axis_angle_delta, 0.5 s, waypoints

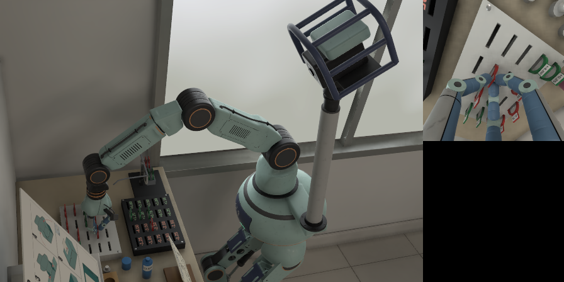R 589 30 63, 0 0 -100, 100 0 0, 5, tips 0 -12 147, 9 6 146, -7 4 147. Base. Camera 751 1260 1383, -31 -74 -60, -95 30 12

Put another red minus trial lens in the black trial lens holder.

position: -2.1 0.6 6.0; gripper: 3.3; thumb: 0.0 3.1 -2.0; index: -3.4 -2.0 -3.0; middle: 3.0 -1.8 -3.0
base: 0.0 0.0 0.0
